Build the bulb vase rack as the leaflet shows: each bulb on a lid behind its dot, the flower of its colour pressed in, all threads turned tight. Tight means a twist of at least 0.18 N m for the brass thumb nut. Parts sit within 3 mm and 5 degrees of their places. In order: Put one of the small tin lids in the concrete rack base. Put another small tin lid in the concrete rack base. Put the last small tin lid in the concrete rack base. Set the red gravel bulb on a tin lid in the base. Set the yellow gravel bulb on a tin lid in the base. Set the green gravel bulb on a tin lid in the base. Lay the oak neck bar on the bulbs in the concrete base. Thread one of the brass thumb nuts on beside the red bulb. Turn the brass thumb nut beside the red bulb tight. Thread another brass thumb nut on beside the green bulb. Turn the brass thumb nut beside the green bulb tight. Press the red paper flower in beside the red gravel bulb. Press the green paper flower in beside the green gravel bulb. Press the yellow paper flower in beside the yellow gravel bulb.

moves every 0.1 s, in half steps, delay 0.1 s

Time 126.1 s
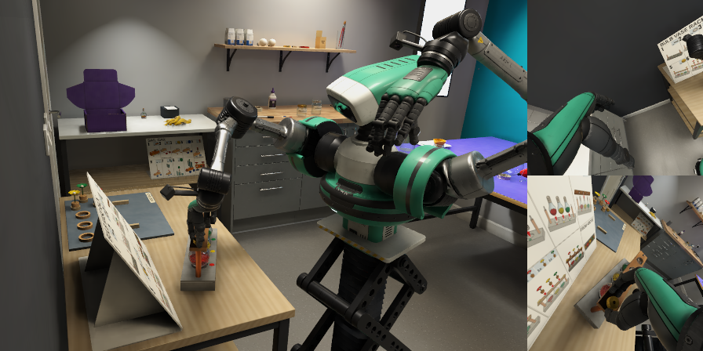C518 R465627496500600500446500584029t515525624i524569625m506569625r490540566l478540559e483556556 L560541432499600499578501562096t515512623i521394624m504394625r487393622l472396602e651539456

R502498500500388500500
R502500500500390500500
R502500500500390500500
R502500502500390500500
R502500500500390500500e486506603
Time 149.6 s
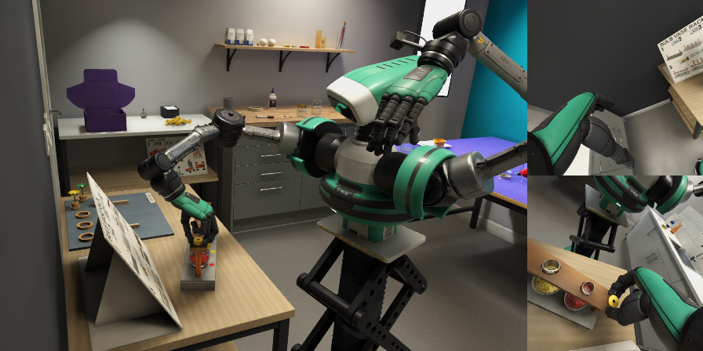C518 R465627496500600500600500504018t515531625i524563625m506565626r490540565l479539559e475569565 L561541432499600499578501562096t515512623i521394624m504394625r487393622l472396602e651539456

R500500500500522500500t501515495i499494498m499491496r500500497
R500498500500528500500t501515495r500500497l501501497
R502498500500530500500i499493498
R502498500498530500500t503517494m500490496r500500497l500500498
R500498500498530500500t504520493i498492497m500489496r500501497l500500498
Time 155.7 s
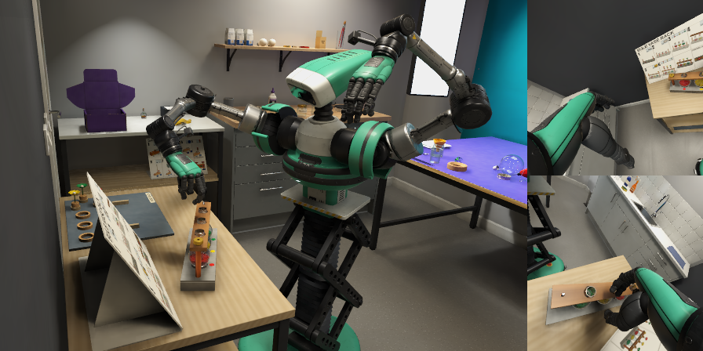C518 R452617543500600500585500447034t515522624i523571625m507571625r490540566l478539560e443561634 L558541500499600499564501577096t515512623i521394624m504394625r487393622l472396602e642539541

B494485506
B497492503
hold
hold
hold
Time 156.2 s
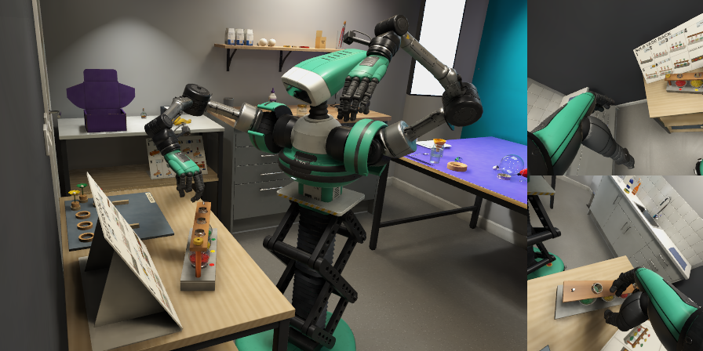C518 R451617546500600500585500448034t515522624i523571625m507571625r490540566l478539560e441561637 L558541503499600499563501577096t515512623i521394624m504394625r487393622l472396602e641539546

hold
hold
hold
hold
hold
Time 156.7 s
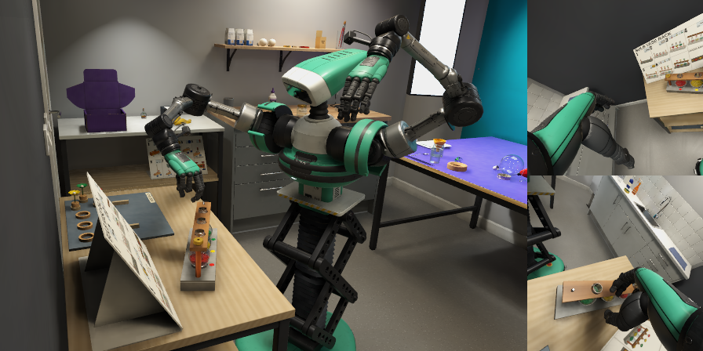C518 R451617546500600500585500448034t515522624i523571625m507571625r490540566l478539560e441561637 L558541503499600499563501577096t515512623i521394624m504394625r487393622l472396602e641539546

R499490513500494500500t500499500i500501500m500501500
R500482528500486500500
R498490549500476500500i500501500m500501500
R496504563500468500500
R497510572500464500500
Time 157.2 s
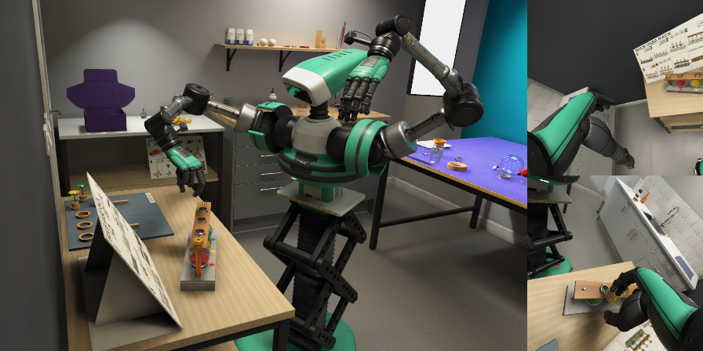C518 R450615555499600499593500462035t515521624i524572625m507572625r490540566l478539560e440561642 L558541503499600499563501577096t515512623i521394624m504394625r487393622l472396602e641539546

R496512574501462498500
R497512576503460499500
R497512576503460499500
R497510576502460501500
R496512574500460500500
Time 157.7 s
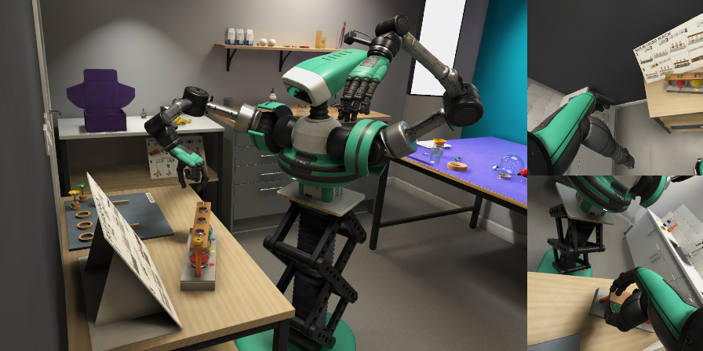C518 R449618575500600499600500497036t515521624i523572625m507572625r490540566l478539560e438565653 L558541503499600499563501577096t515512623i521394624m504394625r487393622l472396602e641539546

R493512571501460498500
R488512566503460499500
R479512556502460501500e502500516
R471512546502460501500
R462512536503462499500
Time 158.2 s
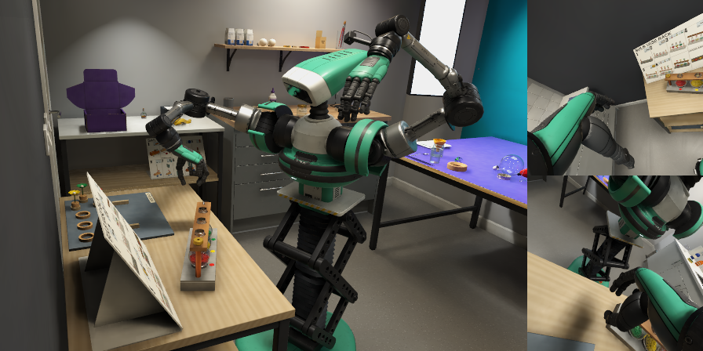C518 R444622591500600499594501533036t515521624i523572625m507572625r490540566l478539560e438567659 L558541503499600499563501577096t515512623i521394624m504394625r487393622l472396602e641539546

R454514529503462499500
R450512523502460501500
R449512520502460501500
R449512520502460501500
R448512522501460503500
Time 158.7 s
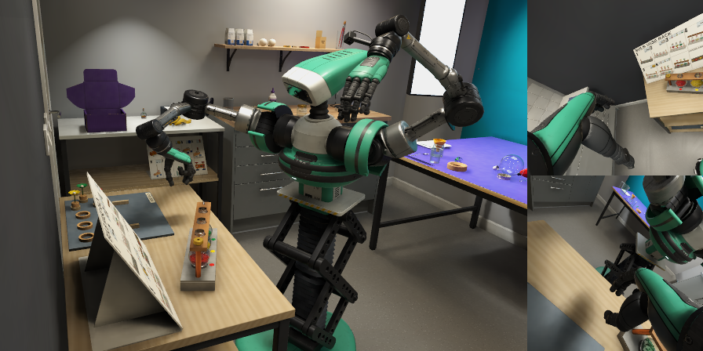C518 R430625597501600500577500564036t515521624i523572625m507572625r490540566l478539560e437568656 L558541503499600499563501577096t515512623i521394624m504394625r487393622l472396602e641539546

R448512522499460502500
R448512522500460500500e501492487
R449512520502460501500e504482489
R447512520501460503500e502486486
R447510520501460503500e500496494
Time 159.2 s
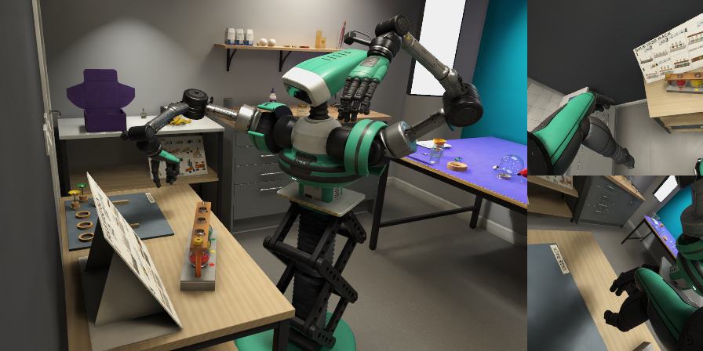C518 R416629602501600499549500587036t515521624i523572625m507572625r490540566l478539560e438567653 L558541503499600499563501577096t515512623i521394624m504394625r487393622l472396602e641539546

R448512522501460503500e500500500
R448514522500462500500
R448512522500462500500
R448512522501460503500
R447512520501460503500
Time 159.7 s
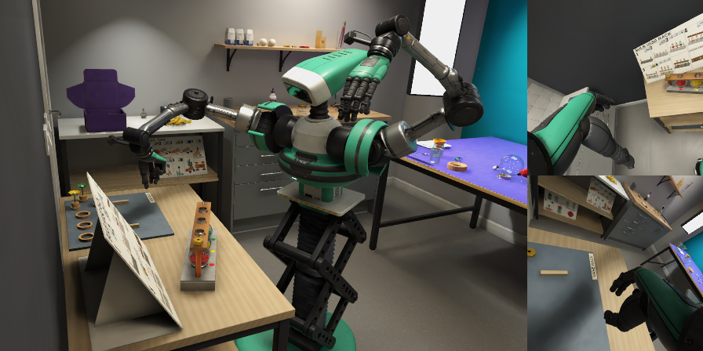C518 R403632608501600500515500599036t515521624i523572625m507572625r490540566l478539560e437567654 L558541503499600499563501577096t515512623i521394624m504394625r487393622l472396602e641539546

R447512520499460502500
R448514522500460500500
R448512522502460501500
R448512522501460503500
R449512520499460502500
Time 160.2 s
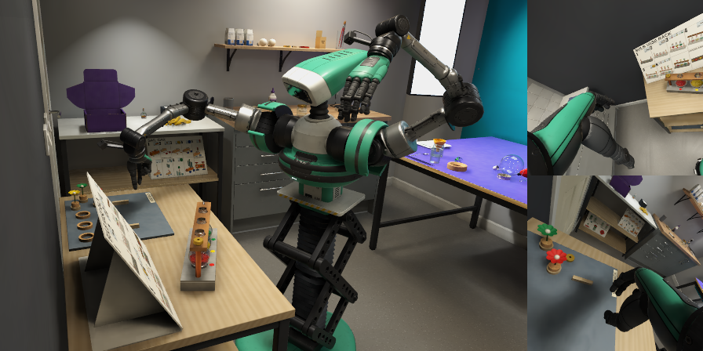C518 R389635613501600500479500598036t515521624i523572625m507572625r490540566l478539560e437569658 L558541503499600499563501577096t515512623i521394624m504394625r487393622l472396602e641539546

R449514520499460502500e500518526
R447512520499460502500e500524528
R446514521499460502500e501522529
R446510521499460502500e501522530
R448512522499460502500e501522529
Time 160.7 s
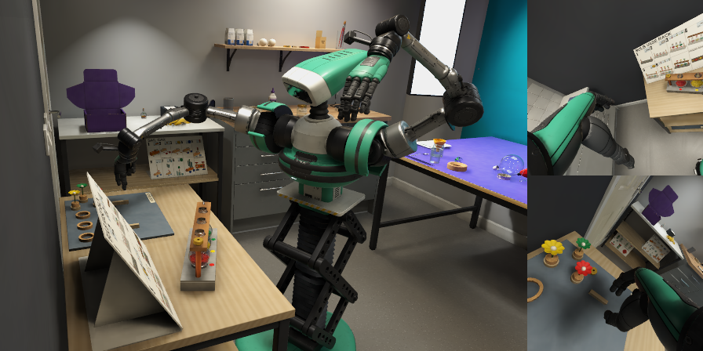C518 R375639618501600500446501584036t515521624i523572625m507572625r490540566l478539560e437574664 L558541503499600499563501577096t515512623i521394624m504394625r487393622l472396602e641539546

R448512522499460502500e505518526
R449512520499460502500e505522526 Le499502497
R448512522499460502500
R448512522499462502500
R451512519499464502500
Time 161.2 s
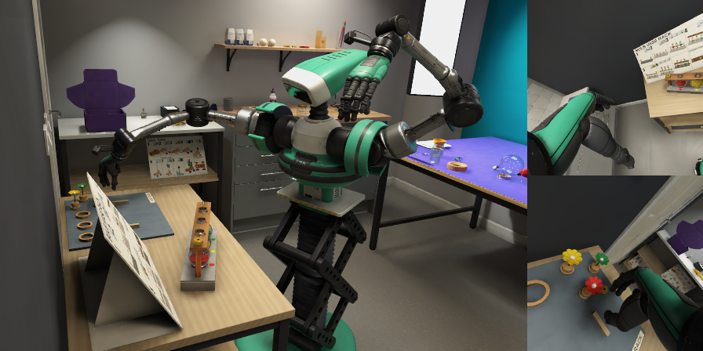C518 R361642623501600500420501560036t515521624i523572625m507572625r490540566l478539560e438579670 L558541503499600499563501577096t515512623i521394624m504394625r487393622l472396602e640540546

R456512519499466502500
R469520513499476502500
R482528508499486502500
R491522501
hold
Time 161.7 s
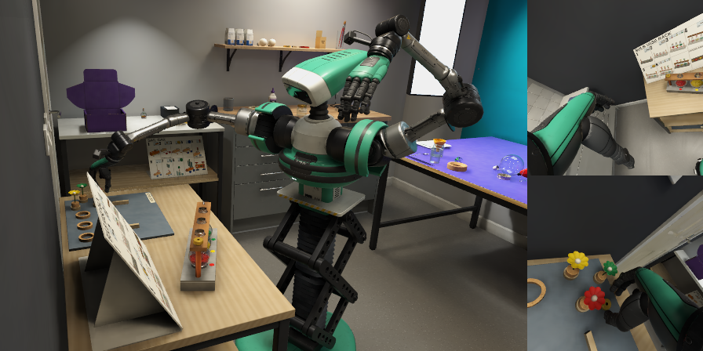C518 R354647626501600500410500544036t515521624i523572625m507572625r490540566l478539560e439581671 L558541503499600499563501577096t515512623i521394624m504394625r487393622l472396602e640540545

hold
hold
R501510509
R501522518
R502532516
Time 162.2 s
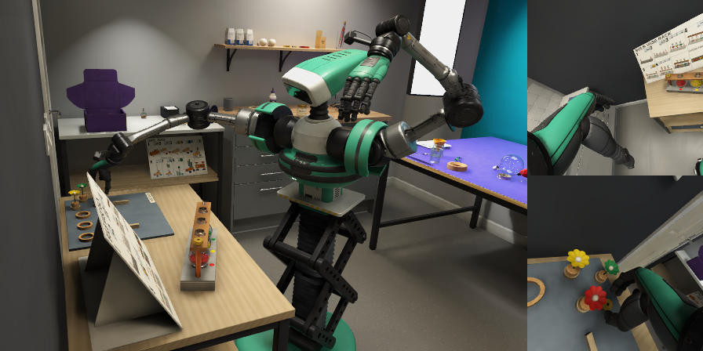C518 R354650628500600500410500544036t515521624i524572625m507572625r490540566l478539560e439581672 L558541503499600499563501577096t515512623i521394624m504394625r487393622l472396602e640540545

R501534507500498500500
R499530502
R500522500500500500500
R502512501
hold
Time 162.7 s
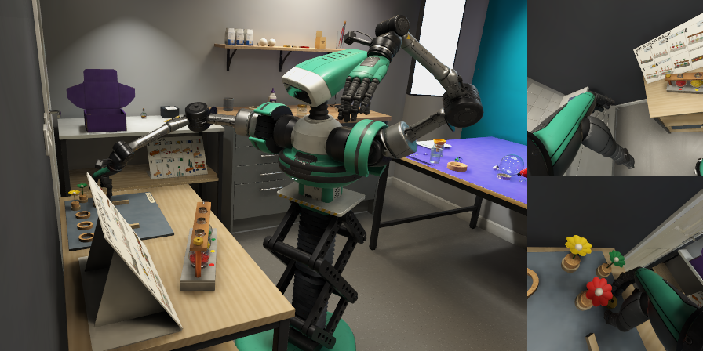C518 R354657629500600500410500544036t515521624i523572625m507572625r490540566l478539560e438583672 L558541503499600499563501577096t515512623i521394624m504394625r487393622l472396602e640540546

hold
Rt500505500i500495500m500494500
Rt500511500i500490500m500489500
Rt500511500i500489500
R500502500t501503499i500499499m500499499
Rt501506498i499498499m500499499r500500498l501501498
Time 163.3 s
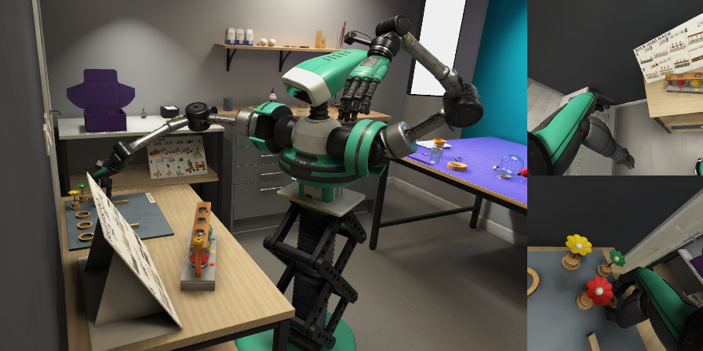C518 R354656628500600500410500543020t515528625i524564626m507563626r490540566l478539560e438583672 L558541503499600499563501577096t515512623i521394624m504394625r487393622l472396602e640540545

Rt501510497i499497498m499497498r500500497
R498494499t501509498l501501497
R500480500t501508498i500495499m500496499r500500497
R500462500t501506499m500498499r500500497l501500498
R500446500t500504499i499495499l500500498
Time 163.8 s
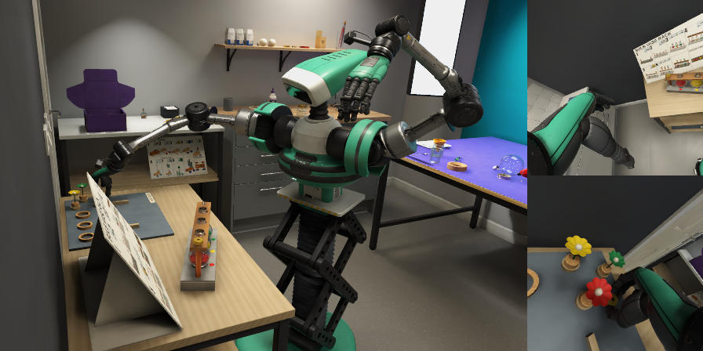C518 R354654628500600500410500543018t515531623i524565625m506562624r490540562l479540556e439582673 L558541503499600499563501577096t515512623i521394624m504394625r487393622l472396602e640540545

R503434499m500499500r500500497l500500498
R507424494i499496499l500500498
R526430483t501506499m500498500r500501497l500501498
R554450463500498500500
R575468448500494500500t501508499i499495499r500501498l500501498
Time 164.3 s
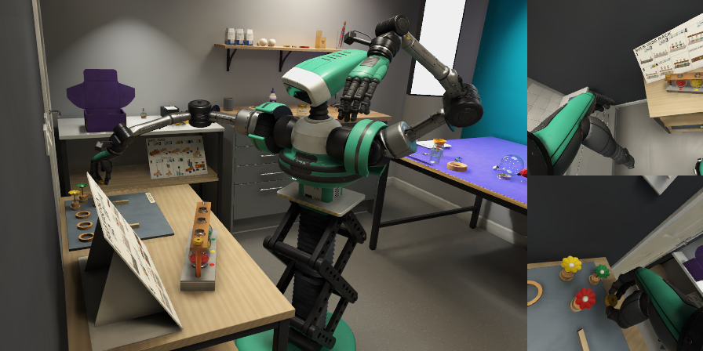C518 R358637626500600500410500543018t514530624i524565625m506562625r490541558l478540553e441580677 L558541503499600499563501577096t515512623i521394624m504394625r487393622l472396602e640540546

R586476442t501509498i499494499m500497499r500501498e507494516
R591478440501494498500l500501498e503492508
R591480440501494498500t501510497i499492498m500495498r500501499e498492499
R591482440501494498500r500501499e497494492
R590480437e496490483
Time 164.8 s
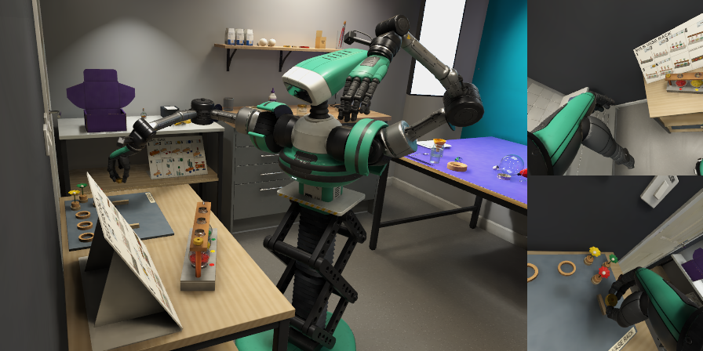C518 R381631612499600500408499539017t514530624i524565625m506561625r490542556l478542551e442579679 L558541503499600499563501577096t515512623i521394624m504394625r487393622l472396602e641539545

R590482437499496497500e493486480
R592482438499494497500e492480473
R592480438501494498500
R592480438501494498500
R592482438501494498500
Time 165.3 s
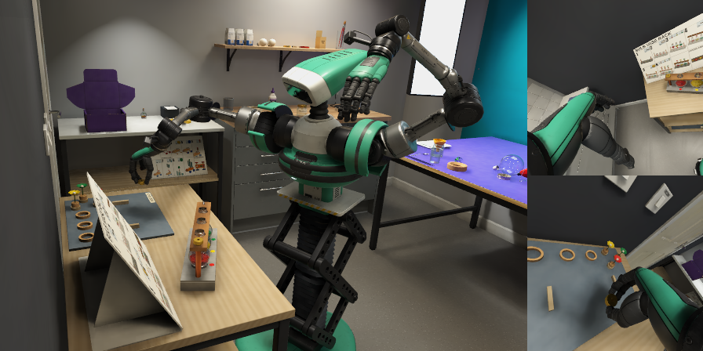C518 R406625596499600500406499534017t514530624i524564625m506561624r490543555l478542550e439574671 L558541503499600499563501577096t515512623i521394624m504394625r487393622l472396602e641539546

R591482440499494497500
R591480440499496497500e492468441
R592480438501496498500
R592480438501494498500
R592482438501494498500e507450423
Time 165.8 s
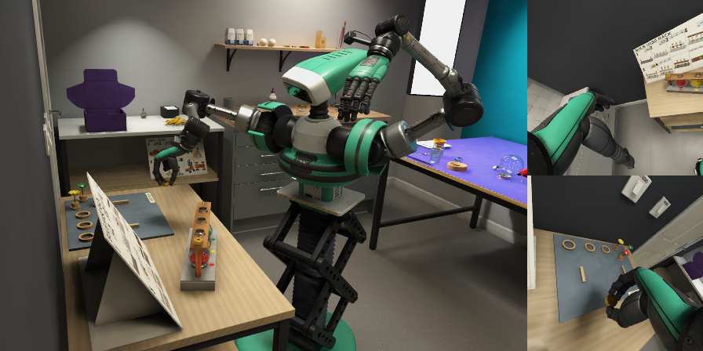C518 R430620581499600500405499530017t514530624i524564625m506561624r490543555l478542550e438566655 L558541503499600499563501577096t515512623i521394624m504394625r487393622l472396602e641539546

R589480439498494499500e522430418
R586480442498496499500e531426422
R580480446501496498500e532442427
R571482453501496498500e530458437
R553496465501496498500e528466453
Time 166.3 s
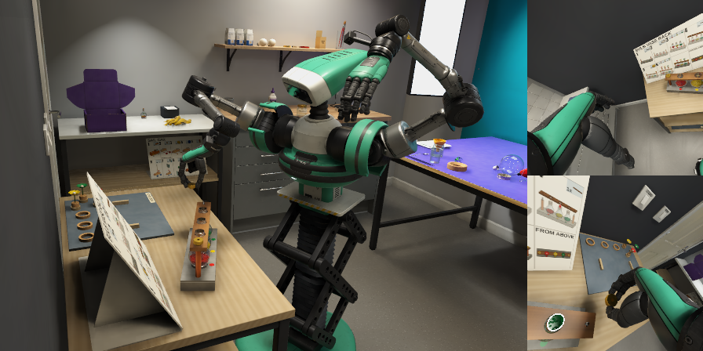C518 R454615566499600500403499525017t514530624i524564625m506561624r490543555l478542550e446550635 L558541503499600499563501577096t515512623i521394624m504394625r487393622l472396602e641539546

R529516482e518480471
R511520494t501508498i499493498m500497499e506496485
R503510499t501507498i499494498m500498499e500502496
Rm500498500
R500500500r499501501
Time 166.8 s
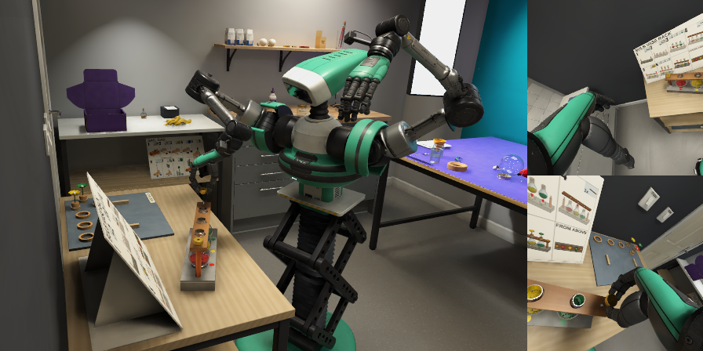C518 R459617563500600500403500524018t514530624i524564625m506561624r490543555l478542550e448548630 L558541503499600499563501577096t515512623i521394624m504394625r487393622l472396602e641539546

Ri499495499l501500501
R500506500
R501518503
R503526503
R504528501
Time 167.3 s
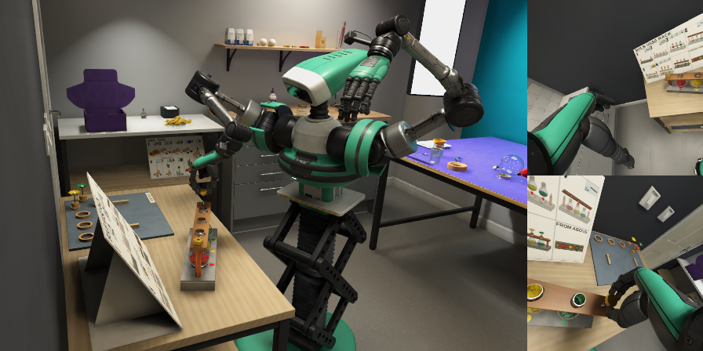C518 R460620563500600500403500524018t514530624i523564625m506561625r489543557l478542551e448549630 L558541503499600499563501577096t515512623i521394624m504394625r487393622l472396602e641540545

R502522501
hold
hold
hold
hold
R500502500
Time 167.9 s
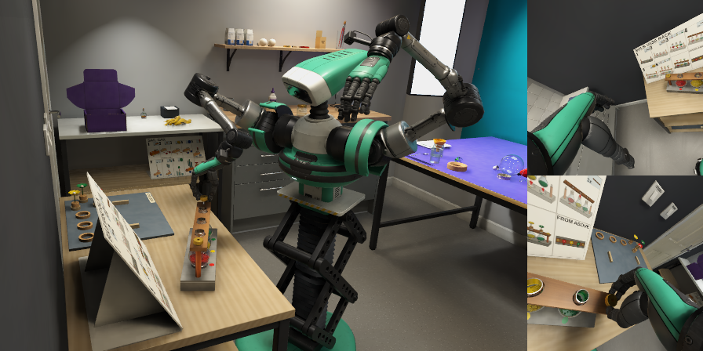C518 R460624563500600500403500524018t514530624i523564625m506561625r489543557l478542551e447550629 L558541503499600499563501577096t515512623i521394624m504394625r487393622l472396602e641540545

R500506500
R499508502
R501510503
R502508501
hold
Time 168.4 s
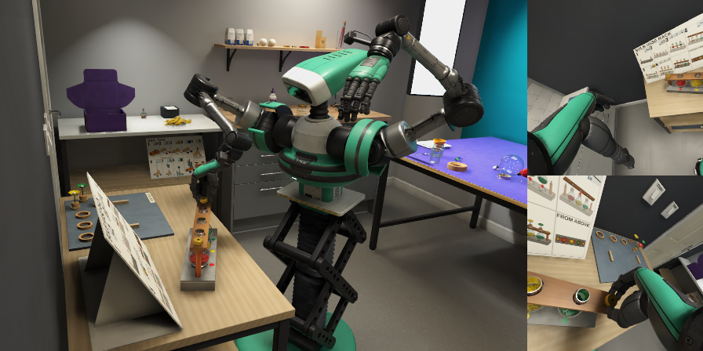C518 R460626563500600500403500524018t514530624i523565626m506561625r489543557l478542551e447551628 L558541503499600499563501577096t515512623i521394624m504394625r487393622l472396602e641540545

Rt501507499i499493498m500497498
hold
R500498500500502500500
R499498497500516500500t501509498m500496498
R498498495500534500500t501508498m500497499r500500499
R497498497499564502500e514504460
R497498497499592502500t503510497m500496498
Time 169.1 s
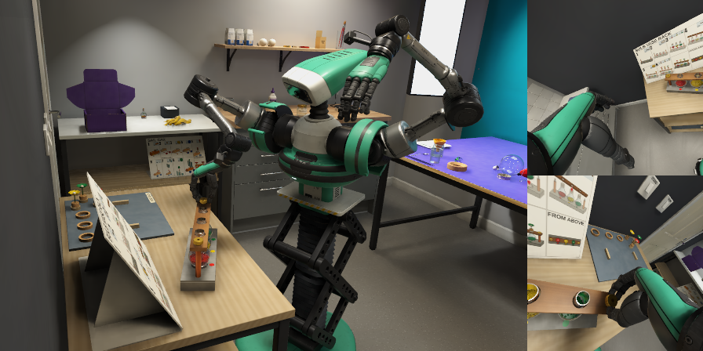C518 R460626563500600500409500541018t512530624i523563625m506562625r489543556l478542551e449552623 L558541503499600499563501577096t515512623i521394624m504394625r487393622l472396602e641540546

R498500499500604500500t504512497i499494498m500495498e519506452
R498498499500608500500i499493498e519498463
R496498500499608502500t505512497
R496498500499608502500
R495498502500608500500e491516501
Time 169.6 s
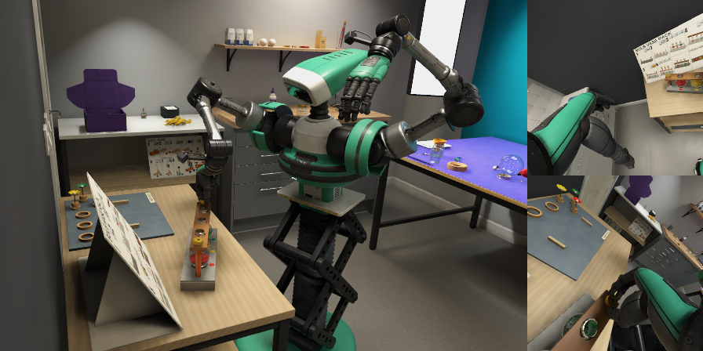C518 R460626563500600500480500598017t512530624i523563625m506561625r490543556l478542551e452555615 L558541503499600499563501577096t515512623i521394624m504394625r487393622l472396602e641540546

R495498502500608500500
R497498503500608500500
R496500505498610499500
R496500505498610499500
R498498506500608500500e468512573
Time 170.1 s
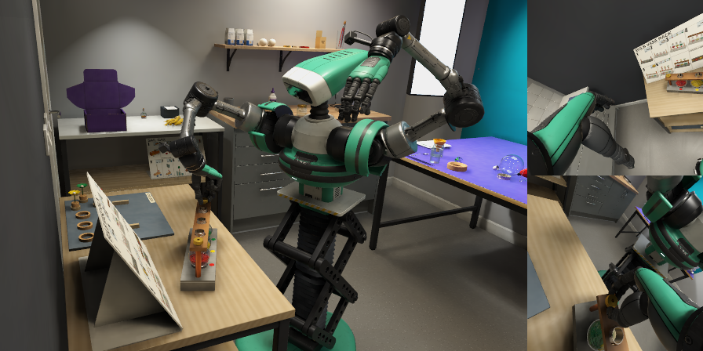C518 R460626563500600500571500570017t513530624i523563625m506561625r490543556l478542551e446558623 L558541502499600499563501577096t515512623i521394624m504394625r487393622l472396602e641540545

R498500506500608500500t506513497m500495498e466522590
R498500506498608499500
R500498506498608499500e479518606
R500498506498608499500
R501500507498608499500e494524605
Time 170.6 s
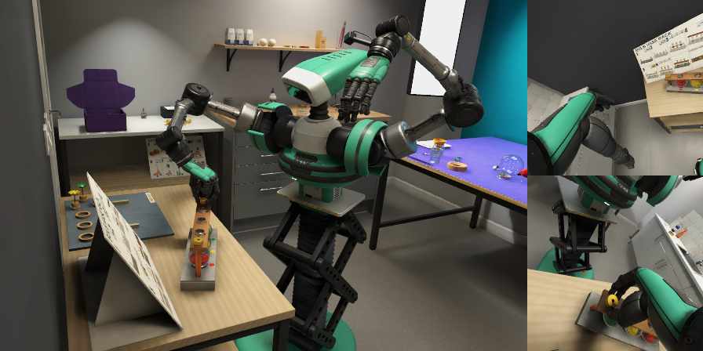C518 R459626562499600500598501480017t513530624i523563625m506561625r490543556l478542551e439561648 L558541502499600499563501577096t515512623i521394624m504394625r487393622l472396602e641539545

R502500505498608499500e499532603
R502498505498602499500
R505498504498596499500
R507498503498566499500
R507496503498530499500
